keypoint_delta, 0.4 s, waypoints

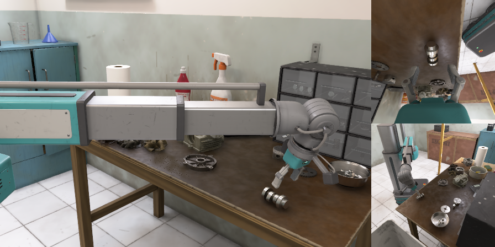R 253 401 746, -19 94 29, -82 1 -57, 56. Camera 483, 0 32 95, 100 -1 0

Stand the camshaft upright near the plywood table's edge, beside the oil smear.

R500564500500501500500501500
